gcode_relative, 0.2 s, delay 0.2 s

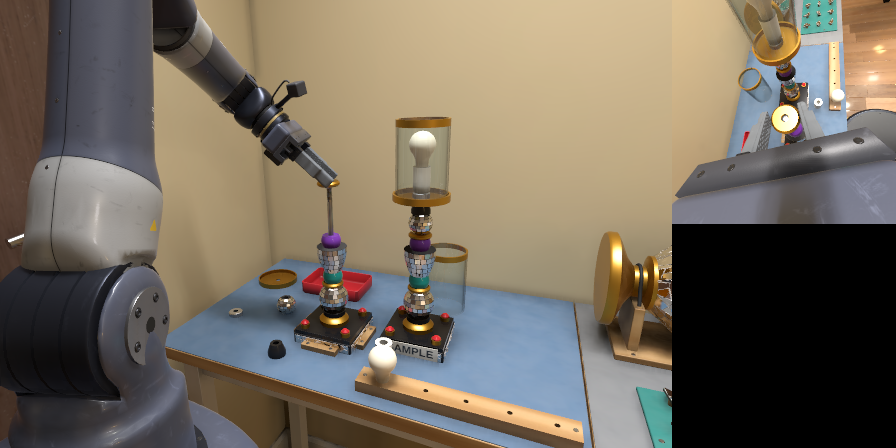R 529 15 319, 25 -67 -70, -94 -34 -1, 41. Base. Camera -122 -348 458, 84 45 -29, 46 -89 -4

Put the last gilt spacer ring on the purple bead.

G91 G1 X-0.1 Y0.1 Z-8.3 A0.0 B0.0 C0.0 S34.3
